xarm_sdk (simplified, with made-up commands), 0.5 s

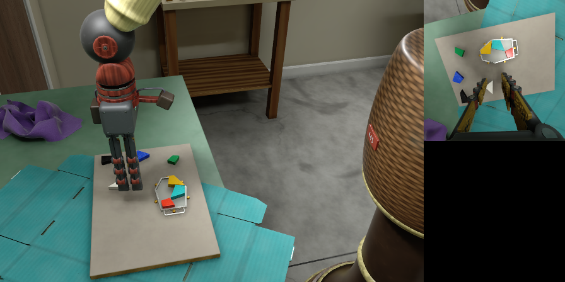R 694 107 67, -1 1 -100, -10 100 1, 37. Camera 516 671 584, 3 -79 -61, -100 -4 0
arm.set_servo_cartesian([693.5, 106.9, 66.5, 179.4, -0.2, -174.5])
arm.set_gripper_position(238)

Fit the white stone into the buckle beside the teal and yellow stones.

arm.set_servo_cartesian([724.5, 90.9, 59.5, 179.4, -0.1, -178.3])
arm.set_gripper_position(241)
